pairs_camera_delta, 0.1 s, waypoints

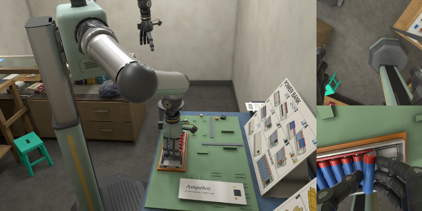R 64 182 1027, 6 86 50, -25 50 -83, 14, tips 0 -17 145, 23 18 146, 0 15 146, -23 12 146. L -60 -362 1498, 7 86 50, 34 45 -83, 126, tips 0 76 145, 23 -74 147, 0 -74 147, -23 -74 147. Base. Camera 735, -7 -86 -50

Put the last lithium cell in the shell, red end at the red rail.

R: position x=-5 y=+3 z=-2 rotation rx=-0.3 ry=-4.6 rz=-2.6 grip=-13 thumb thumb_x=+0 thumb_y=+9 thumb_z=-3 index index_x=+0 index_y=-2 index_z=-1 middle middle_x=+0 middle_y=-7 middle_z=-3 ring ring_x=+0 ring_y=-5 ring_z=-2 | L: position x=+0 y=+0 z=+0 rotation rx=+0.0 ry=+0.0 rz=-0.1 | base forward=+0 left=+0 turn_left=+0.0
